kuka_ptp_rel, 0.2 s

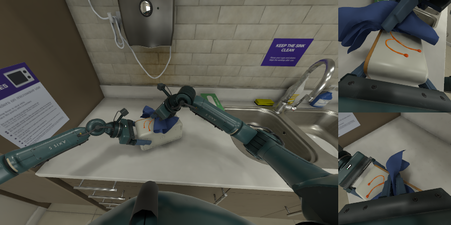R joints 53 26 -52 103 -124 69 4, 529 -2 134, 41 58 -70, 81 -58 0, 9. L joints 57 46 -74 101 -80 37 -42, 478 47 64, 19 -80 -56, -97 -23 0, 100. Torso joints 457. Base. Head -9 40. Camera 113 -13 495, 76 -11 -64, -15 -99 0

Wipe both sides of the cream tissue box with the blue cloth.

R: PTP_REL {A1 -1.48, A2 -1.35, A3 -1.97, A4 6.02, A5 -4.68, A6 2.31, A7 6.59}
R: GRIP(6.6)
L: PTP_REL {A1 0.00, A2 -0.18, A3 0.01, A4 -0.30, A5 0.12, A6 0.10, A7 -0.14}
L: GRIP(93.5)
